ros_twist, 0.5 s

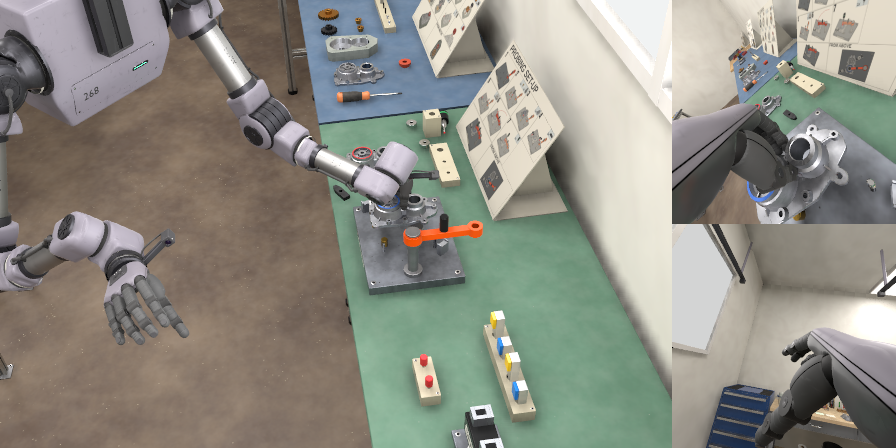R 569 -331 464, 88 -15 -44, 32 -50 80, 96, tips 15 -12 123, 26 105 124, 5 106 125, -16 106 122, -40 102 103. L 448 429 123, 1 -1 -100, 62 -78 1, 20, tips 17 -31 124, 22 -62 125, 5 -69 124, -13 -76 121, -33 -70 110. Base. Camera 1291 -741 1333, -50 56 -66, 78 62 -7

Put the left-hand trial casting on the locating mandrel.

right_twist: {linear: {x: 0.000, y: 0.000, z: 0.000}, angular: {x: 0.00, y: 0.00, z: 0.00}}
right_gripper: {position: 0.096}
right_thumb: {thumb_x: 0.000, thumb_y: 0.000, thumb_z: 0.000}
right_index: {index_x: 0.000, index_y: 0.000, index_z: 0.000}
right_middle: {middle_x: 0.000, middle_y: 0.000, middle_z: 0.000}
right_ring: {ring_x: 0.000, ring_y: 0.000, ring_z: 0.000}
right_little: {little_x: 0.000, little_y: 0.000, little_z: 0.000}
left_twist: {linear: {x: 0.000, y: 0.007, z: -0.015}, angular: {x: -0.01, y: 0.00, z: 0.07}}
left_gripper: {position: 0.005}
left_thumb: {thumb_x: 0.000, thumb_y: 0.000, thumb_z: 0.000}
left_index: {index_x: 0.000, index_y: 0.000, index_z: 0.000}
left_middle: {middle_x: 0.000, middle_y: 0.000, middle_z: 0.000}
left_ring: {ring_x: 0.000, ring_y: 0.000, ring_z: 0.000}
left_little: {little_x: 0.000, little_y: 0.000, little_z: 0.000}
cmd_vel: {linear: {x: 0.000, y: 0.000}, angular: {z: 0.000}}
